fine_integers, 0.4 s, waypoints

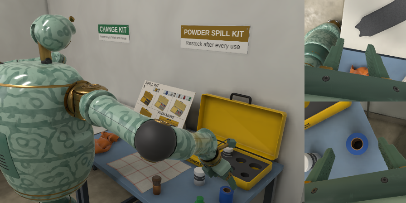R 352 -570 99, 49 -20 -85, -37 -93 1, 78. L 348 433 236, 0 0 -100, 99 -17 0, 40. Base. Camera -406 -864 653, 73 60 -31, 63 -78 -2
35171,-56993,9914,28694,-5443,8189,7820,34810,43285,23598,-23974,-20259,-50,3987,0,0,0

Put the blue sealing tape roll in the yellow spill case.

36329,-57549,4719,28741,-5451,8168,7820,34852,43276,23580,-23972,-20257,-45,3987,13,17,4
